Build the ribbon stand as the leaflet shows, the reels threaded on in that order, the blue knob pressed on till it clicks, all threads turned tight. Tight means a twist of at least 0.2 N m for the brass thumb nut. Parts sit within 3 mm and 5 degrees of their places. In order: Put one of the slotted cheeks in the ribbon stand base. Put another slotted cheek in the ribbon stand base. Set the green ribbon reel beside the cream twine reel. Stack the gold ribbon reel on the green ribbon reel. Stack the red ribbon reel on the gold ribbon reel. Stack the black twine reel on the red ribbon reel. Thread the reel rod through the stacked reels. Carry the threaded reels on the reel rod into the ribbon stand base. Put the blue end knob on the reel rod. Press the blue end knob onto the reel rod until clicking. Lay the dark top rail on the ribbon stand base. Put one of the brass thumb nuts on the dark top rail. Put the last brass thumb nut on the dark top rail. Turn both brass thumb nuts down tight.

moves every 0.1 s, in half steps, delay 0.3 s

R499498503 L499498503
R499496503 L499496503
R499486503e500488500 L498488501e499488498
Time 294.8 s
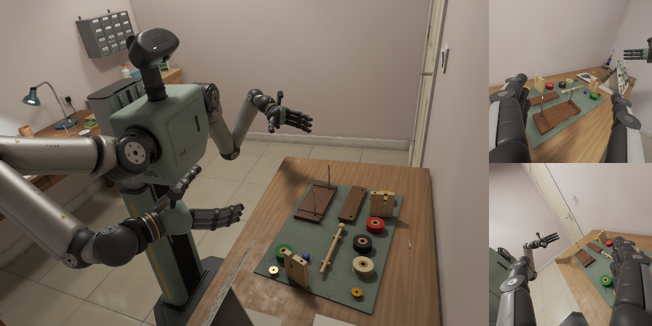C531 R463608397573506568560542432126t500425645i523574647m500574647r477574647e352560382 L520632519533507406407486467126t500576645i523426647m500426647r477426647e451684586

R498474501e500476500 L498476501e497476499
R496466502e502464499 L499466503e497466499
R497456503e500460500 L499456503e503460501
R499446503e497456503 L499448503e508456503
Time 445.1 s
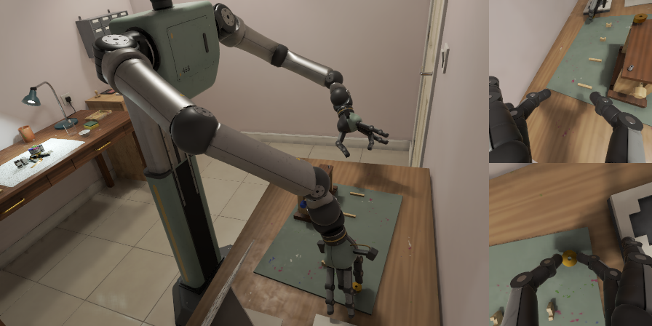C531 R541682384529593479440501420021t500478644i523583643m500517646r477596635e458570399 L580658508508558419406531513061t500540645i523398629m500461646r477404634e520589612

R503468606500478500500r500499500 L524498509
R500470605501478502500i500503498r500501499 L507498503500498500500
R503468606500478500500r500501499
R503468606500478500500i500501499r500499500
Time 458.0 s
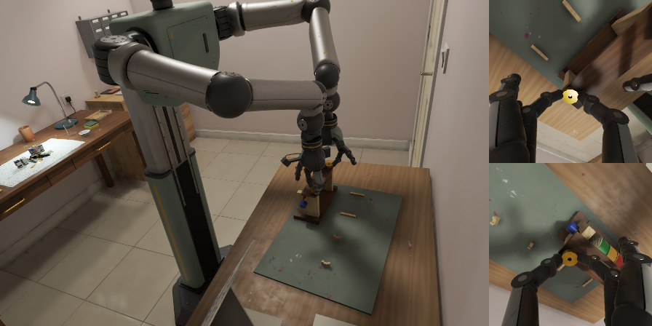C531 R529659460501600499477501597020t500479645i523579645m500517646r477589640e477560417 L550660493501600499401501484020t500520645i523418644m500482646r477414642e549540550

R497498499t500502499m500497499 Lt500498499m500503499
Rt500499500i500501500m500501500 Lt500501500i500499500m500499500
R496498500500494500500i500501500 L498498501500492500500i500499500
R496498500500454500500t500499500m500501500 L498498501500454500500t500501500
R497498499500412500500t500499500 L498498501500412500500t500501500m500499500
R497498499500394500500t500497500m500503500 L498498501500394500500t500503500m500497500
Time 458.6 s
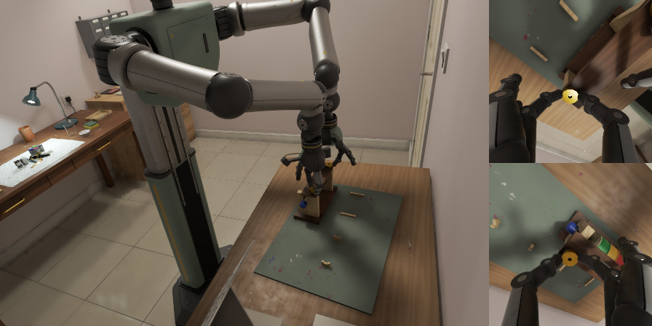C531 R529659460501600500478501598022t500478645i523578645m500518646r477589640e477560416 L550660493501600499401501486022t500520645i523419644m500481646r477414642e549540550

R498496501500390500500t500496500m500503500e512464509 L498498501500390500500t500505500m500496500
R497498502500390500500t500498500i500503498m500503500r500502499 L498498501500390500500m500497500
R497498499500390500500i500512493m500503500r500506495 L500498500499390498500t500503500i500490494r500492495
R497498499500390500500i500517489r500509493 L499498498499390498500t500501500i500488493r500488491
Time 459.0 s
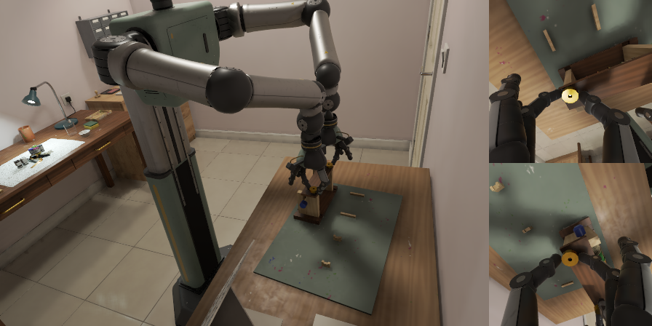C531 R529659460501600500431501572026t500476645i523579645m500520646r477589640e478556417 L550660493501600499423500437026t500522645i523418644m500479647r477414642e549544553

R499496498502390499500i500516490r500507494 L497498499500390500500i500488492r500488491
R497498499502390499500i500512491r500507495e511462514 L497498502500390500500i500491493
R497498499499390498500i500508494r500504497 L498498501500390500500i500493494r500494495
R498498501499392498500r500510491 L497498499500392500500i500492493r500496496
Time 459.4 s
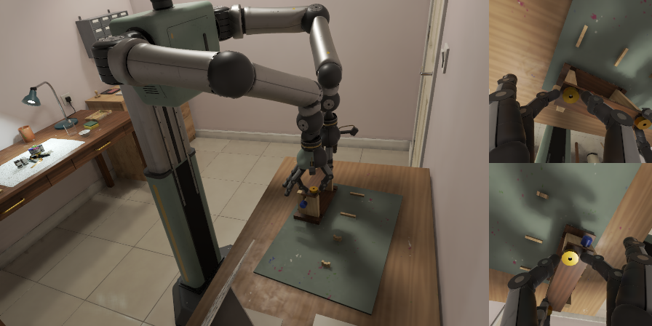C531 R529659460501600499400501498031t500474645i523589640m500523646r477591639e480549419 L550660493502600499495499400032t500526645i523411640m500476647r477408638e549550556

R498498501500392500500i500504496r500508493 L498500501500392500500r500497497
R499498498500390500500e506488510 L498500501500390500500r500498498e497520502
R499498498500390500500e500506500 L497498499500390500500
R497500499500390500500i500504496r500504496 L495498499500390500500e498510497
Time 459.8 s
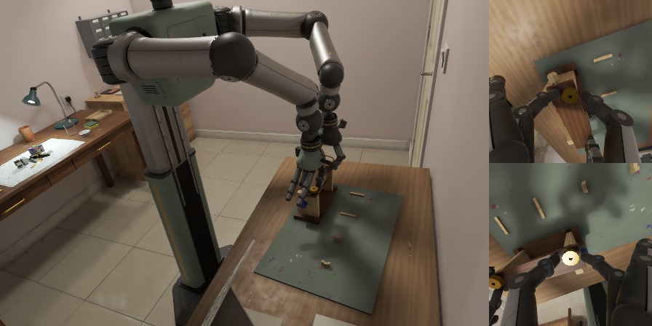C531 R529659460502600500434501425032t500474645i523600632m500524646r477597634e482541422 L550660494502600500570499428032t500526645i523401632m500476647r477400631e549556559

R497498499500398500500i500504496 L497498499500398500500e500502496
R497498499500438500500 L498498501500438500500
R498498501500478500500 L497498502500478500500
hold
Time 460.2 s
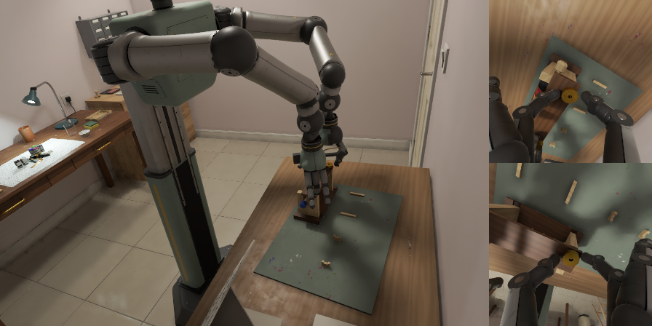C531 R529660460501600501512501401032t500474645i523599632m500524646r477600631e483538424 L550660494501600500600499504032t500526645i523398629m500476647r477398629e548560560

hold
hold
L497498499
R495498499t500503500i500504497m500497500r500503497 Lt500497500m500504500
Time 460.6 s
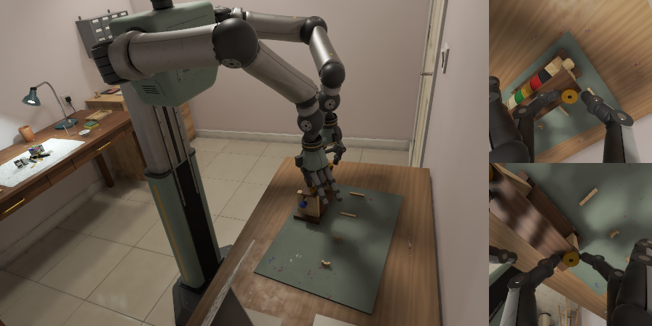C531 R529659460501600501539500408032t500474645i523599632m500524646r477600632e484536426 L550660494501600500595499532032t500526645i523398629m500476647r477398629e548560560

Rt500505500m500496500 L497496499t500495500m500505500
R496500498t500505500m500496500 Lm500505500
R496500498t500505500m500496500r500503497 Lt500495500m500505500
Rt500501500m500499500 L497500499t500499500m500503499
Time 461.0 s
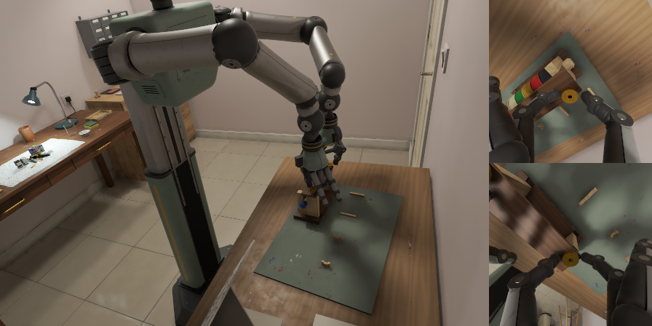C531 R529659460501600501539500408030t500475645i523600631m500523646r477600632e484536426 L550660494501600500595499531030t500525645i523398629m500477647r477398629e548560560

R497500499t500505498i500498502m500492497r500502498 Lt500496499i500502502m500509497r500502502
R497500499500524500500t500510496i500494505m500485494r500499501 L497500499500524500500t500492497i500504504m500516494r500505504
R497500499500568500500t500512495m500482493r500496503 L497500499500568500500t500489495i500506505m500519492r500506505
R497498499500600500500i500494505r500494504 L497498499500600500500t500489496i500506505m500517493r500506505e503476486
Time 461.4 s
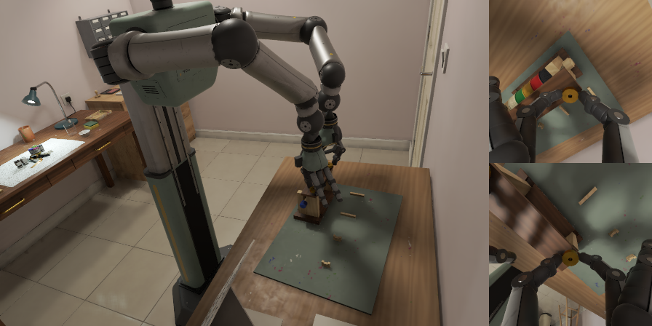C531 R529659460501600501539500408024t500478645i523603629m500520646r477599633e484536426 L550660494501600500595499531023t500521645i523398629m500480647r477398629e548560560

R497498499500608500500t500512496i500494505m500483494r500494504 L499498498500608500500t500488496i500506505m500518493r500506505
R497496499500610500500i500494505r500493504 L499498498499610498500i500507505r500507505
R496496500500610500500i500493505r500493504 L497498499499610498500i500507505r500507504
R496498500499610498500r500493504 L497498499500610500500i500506504r500507504
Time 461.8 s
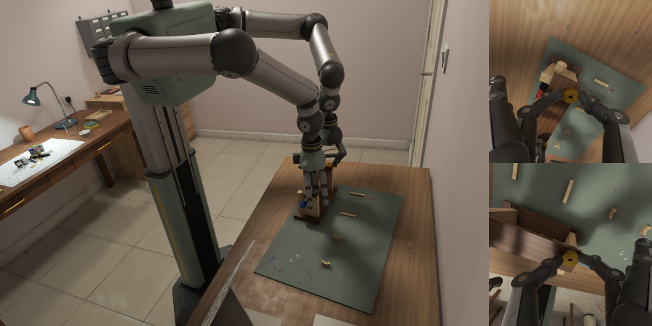C531 R529660460501600501486501401020t500480644i523596634m500518645r477593637e482540423 L550660494501600500597499477020t500520644i523404634m500482646r477404634e549557559

R496498500499608498500r500493504 L497498499500608500500i500507504r500507504e501472478
R496498500500610500500i500498501r500493504 L497498499499610498500r500507504
R496498500502610499500i500497501r500493503 L497498499499610498500i500505503r500507504
R497498502500610500500 L497498499500610500500i500505502r500507503
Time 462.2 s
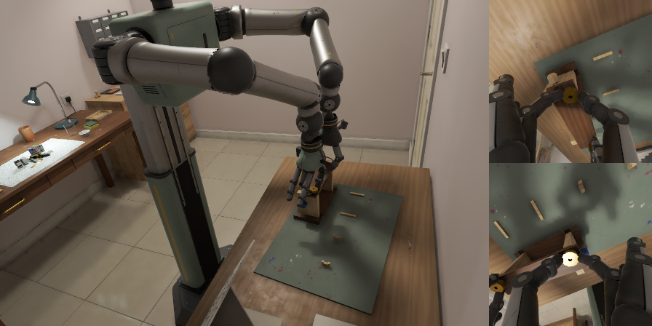C531 R529660460502600500412501453020t500480644i523589640m500518646r477585642e479550418 L550660493501600500540499408019t500520644i523412640m500482646r477413640e549550556

R497498502500610500500i500496502r500497501 L497498499500610500500
R497498502500608500500i500494503 L497498499500610500500
R498498501500610500500i500493503e493524500 L496498500500610500500i500504502r500501501e496488486
R498498501500610500500e500506504 L495498499500610500500
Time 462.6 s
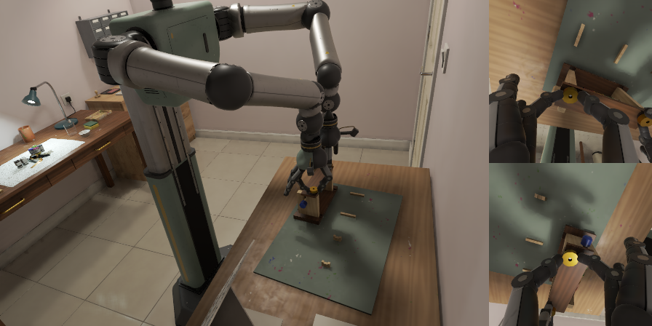C531 R529660460501600499403501523020t500480644i523586641m500518646r477578645e478555416 L550660493501600499469500405019t500520644i523418643m500482646r477420644e549546554

R498498501500610500500i500496502 L496498500499608498500
R498498501500584500500e502502503 L497498499499584498500
R498496501500542500500 L497498499500542500500
hold
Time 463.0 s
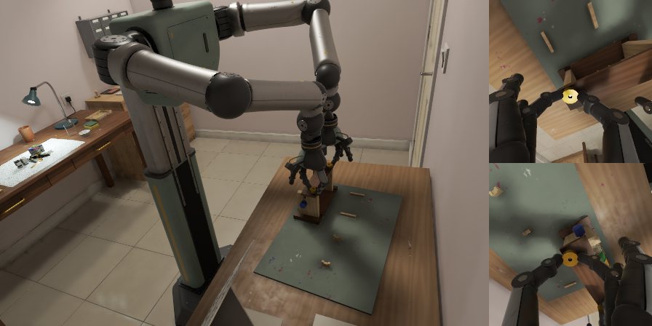C531 R529660460501600499451501587020t500480644i523579644m500518646r477578645e477560416 L550660493501600499409501459019t500519644i523422645m500482646r477422645e549542551

hold
hold
hold
R496498500t500506498m500492497 Lt500494498m500510497
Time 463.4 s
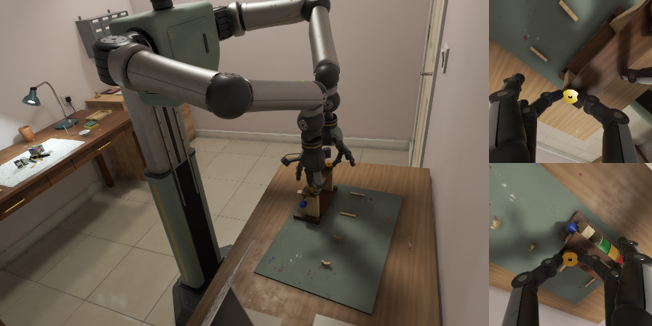C531 R529660460500600499478501598020t500480644i523578645m500518646r477578645e477560417 L550660493501600499401501486019t500519644i523423646m500482646r477422645e549539549

Rt500501500m500499500 Lt500501500m500501500
Rt500499500m500501500 Lm500499500
R496496500500492500500 L498498501500492500500t500501500
R496496500500454500500t500499500m500501500 L498498501500454500500m500499500
R497498499500414500500i500502499m500501500r500502499 L498498501500414500500t500501500
R498498501500394500500t500497500m500503500 L498498501500394500500t500504500m500497500
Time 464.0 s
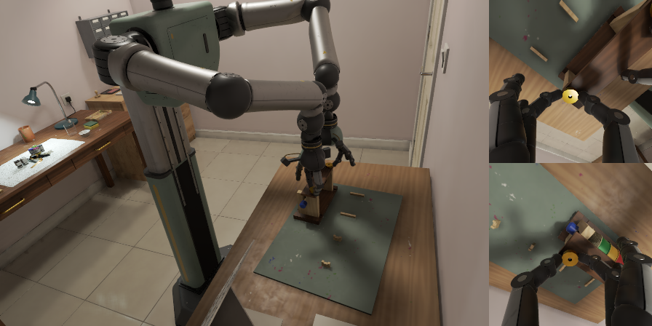C531 R529659460500600500477501597023t500478645i523578645m500519646r477578645e477560416 L550660493501600499401501485023t500521644i523423646m500480647r477422645e549539549

R498498501500392500500 L498498501500392500500m500497499
R496498500502390499500i500507496r500507497e511464507 L498498501500390500500t500502500i500498499r500498499
R497498499502390499500i500514492m500502500r500515492 L498498501500390500500t500501500i500487493m500498500r500487493
R499498498499390498500i500514492r500516490 L497498499500392500500t500501500i500484491r500483490
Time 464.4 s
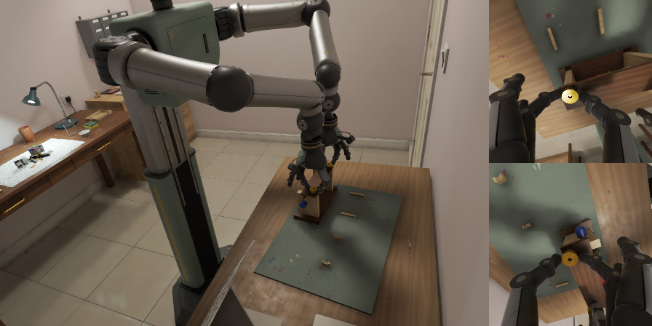C531 R529659460501600499424501565027t500476645i523579645m500521646r477579644e478557417 L550660493501600499429500429027t500523645i523423646m500478647r477422645e549543552

R497498499499390498500i500513492r500514490 L497498499500390500500i500484490r500483489
R497496499500392500500i500511492m500501501r500510492 L498498501500392500500i500487491r500487491
R497498499500390500500i500508493 L498498501500390500500t500501500i500490492r500491493
R497498499500390500500t500499500i500506495m500501500r500504497 L496498500500390500500i500493494r500494495
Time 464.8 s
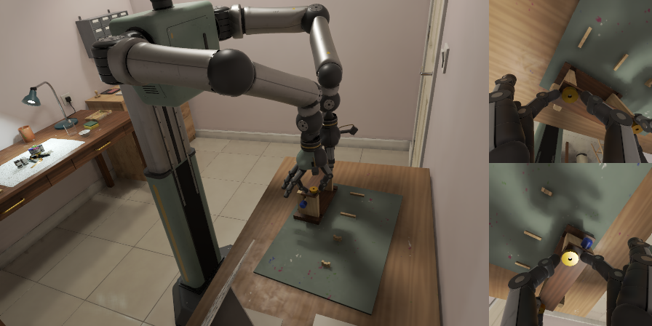C531 R529659460502600500403502477031t500475645i523593636m500523646r477595635e480547419 L550660493501600499515499401031t500525645i523409638m500476646r477408637e549551557

R497498499500392500500r500503498 L496498500502390499500
R499498498500392500500e508480514 L498498501502390499500r500496497e497516499
R499498498500390500500e504494502 L497498499500390500500i500499499
R497498499500390500500 L497498499500392500500r500498498
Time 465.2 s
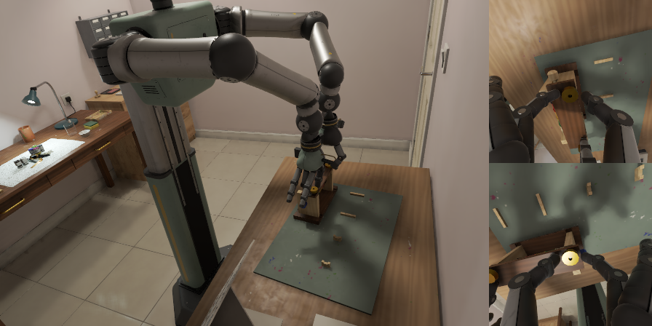C531 R529659460501600500442501418032t500474645i523602630m500524647r477601630e482542421 L550660493501600500577499436032t500526645i523399630m500476646r477400632e549556559

R498498501500398500500e507486515 L496500500500398500500e499502498
R498498501500438500500 L498498501500438500500
L498498501500480500500
R497498499502498499500
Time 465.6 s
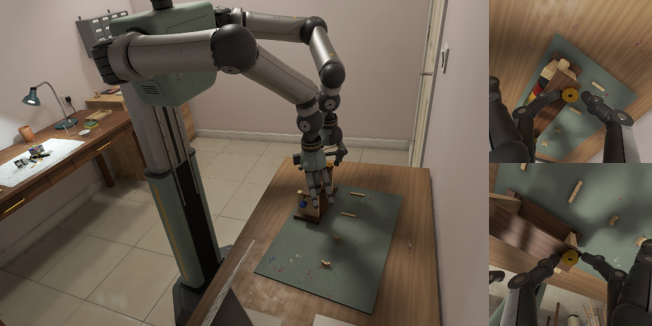C531 R529659460501600501521500402033t500474645i523603629m500524646r477603629e483538424 L550660493501600500599499513032t500526645i523398629m500476646r477397629e548560560

R497498499 L497498499
R497498499500500500500
hold
hold
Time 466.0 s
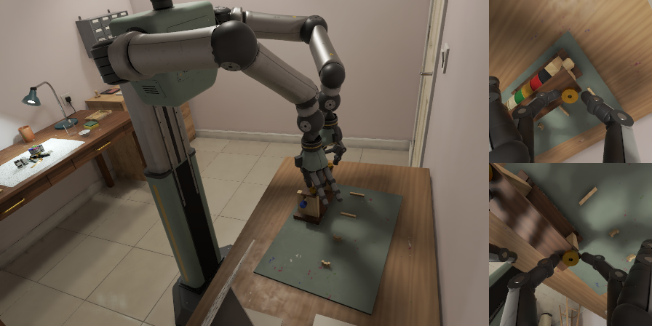C531 R529659460501600501538501408033t500474645i523603629m500524646r477603629e483537425 L550660494501600500595499531032t500526645i523398629m500476646r477398629e548559559

R497500499t500504500m500497500 Lt500497500m500503500
R495500499t500505500m500496500 L496496500t500496500m500504500
Rt500505500m500496500 Lt500496500m500504500
Rt500505500m500496500 L497498499t500496500m500504500
Rt500504500m500496500 L497500499t500496500m500504500
